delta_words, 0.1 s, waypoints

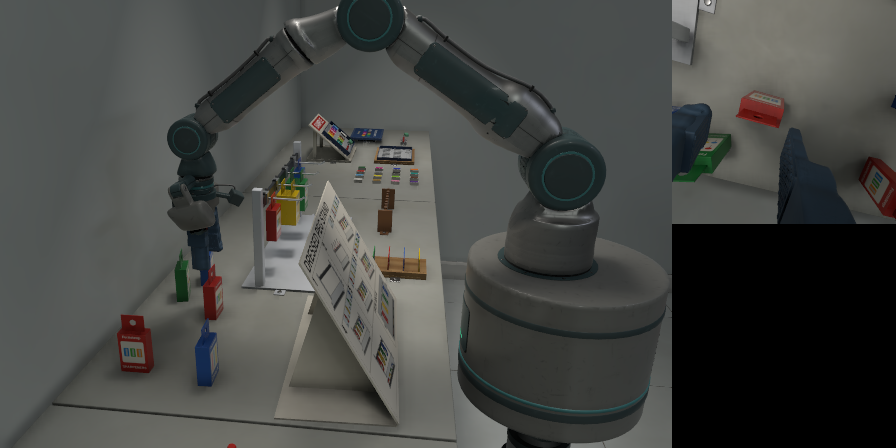R -254 483 1094, 0 100 0, -14 0 -99, 63. Base. Camera 611, 0 34 94, 100 -1 0

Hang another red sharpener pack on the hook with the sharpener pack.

R down 30 tipleft 1 B500500500
